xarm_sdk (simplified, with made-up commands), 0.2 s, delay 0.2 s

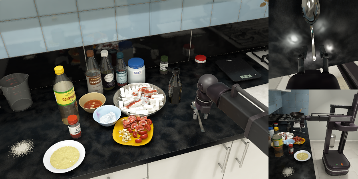R 138 -748 30, -5 -16 -99, -97 26 0, 32. Camera 616 -25 783, -21 -78 -59, -96 28 -3
arm.set_servo_cartesian([137.8, -748.2, 30.1, 179.8, -9.6, -104.8])
arm.set_gripper_position(392)

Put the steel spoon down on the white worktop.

arm.set_servo_cartesian([137.5, -748.3, 79.1, 179.8, -10.2, -104.8])
